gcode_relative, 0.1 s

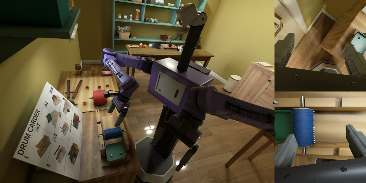R 474 -66 152, 35 -7 -94, -19 -98 0, 94. L 490 270 295, 50 1 -87, 3 -100 0, 94. Base. Camera 754 355 698, -58 -57 -58, -76 64 13

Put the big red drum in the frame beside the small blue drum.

T1 G91 G1 X-3.0 Y-14.0 Z1.0 A0.3 B-0.2 C3.8 S93.6
